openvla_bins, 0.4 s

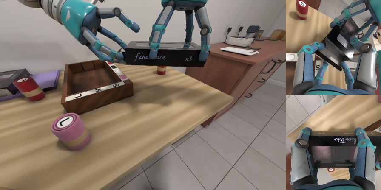R 75 -114 237, -3 79 61, -68 -46 57, 126, tips 0 -72 122, 72 0 123, 0 73 122, -73 0 122. L -54 -114 245, 81 48 34, 59 -61 -52, 69, tips 0 60 123, 39 0 124, 0 -22 123, -39 0 123. Base. Camera 216, 0 -79 -62

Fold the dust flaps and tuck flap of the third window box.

128 128 128 128 128 128 236 128 128 128 128 128 128 128 128 128 129 128 128 130 127 128 129 125 131 139 128 128 128 128 128 128 128 128 128 128 128 128 128 128 128
